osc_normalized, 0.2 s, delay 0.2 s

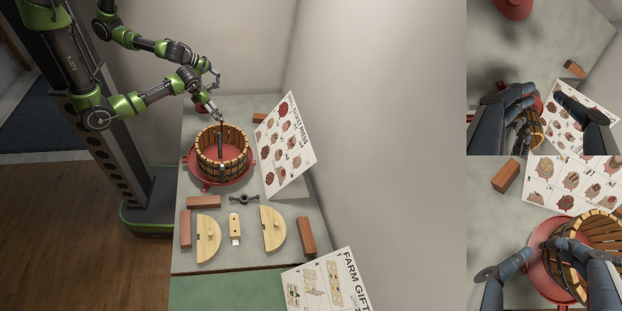R 420 13 205, 54 -11 -83, 35 -87 34, 37, tips 0 -27 145, 12 24 145, -12 30 147. L 392 166 240, 42 -8 -91, 86 36 37, 28, tips 0 23 145, 12 -22 146, -12 -22 146. Base. Camera 521 -830 950, -2 63 -78, 100 4 1

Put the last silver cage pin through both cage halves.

[-0.002, -0.178, 0.120, 0.171, -0.033, 0.021, 0.42, 0.000, 0.000, 0.000, 0.000, -0.096, -0.002, 0.000, 0.007, 0.003, 0.002, 0.001, -0.001, 0.000, 0.000, 0.000, 0.56, 0.000, 0.000, 0.000, 0.000, 0.000, 0.000, 0.000, 0.000, 0.000, 0.000, 0.000, 0.000]
